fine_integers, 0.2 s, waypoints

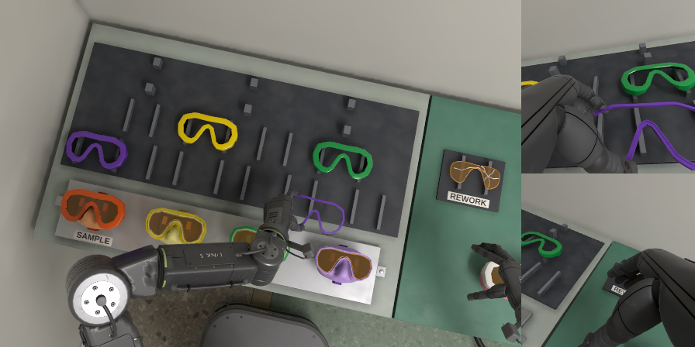R 482 -319 191, -1 46 -89, 100 3 0, 81, tips 12 -9 104, 18 87 105, 3 88 106, -10 88 102, -23 85 88. L 538 35 82, 15 -46 -87, -94 -34 2, 41, tips 13 -1 105, 13 -72 105, 5 -37 54, -8 -33 49, -18 -33 45. Base. Camera 446 114 1146, 14 2 -99, 21 -98 1
48232,-31923,19062,-19274,-19787,-4636,8060,1227,-870,10380,1761,8714,10492,332,8773,10553,-1041,8820,10228,-2313,8460,8756,53817,3453,8187,22834,-15892,5779,4057,1261,-147,10474,1267,-7239,10511,541,-3689,5430,-830,-3328,4936,-1780,-3293,4461,0,0,0

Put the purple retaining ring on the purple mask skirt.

48253,-31928,19048,-19279,-19789,-4635,8060,1213,-866,10354,1751,8646,10471,337,8789,10551,-1034,8856,10228,-2346,8630,8653,49264,-711,10127,22841,-15927,5813,2538,1290,-1460,10465,1308,-6048,10432,541,-3789,5230,-830,-3428,4836,-1780,-3393,4361,-2,3,-1
